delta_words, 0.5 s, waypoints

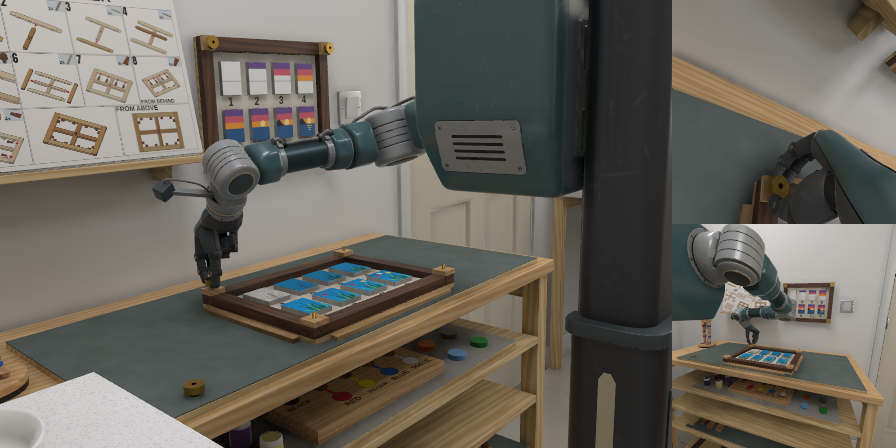R -226 290 1047, -1 100 -1, -43 0 90, 18, tips 15 30 125, 24 63 125, 6 63 125, -10 43 56, -22 42 51. Base. Camera 357, -1 19 98, 100 4 0

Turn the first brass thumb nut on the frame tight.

R left 1 down 1 cw 51 tipright 1 close 15t502517495i499493498m500491497r500500500l500500500 B500500500
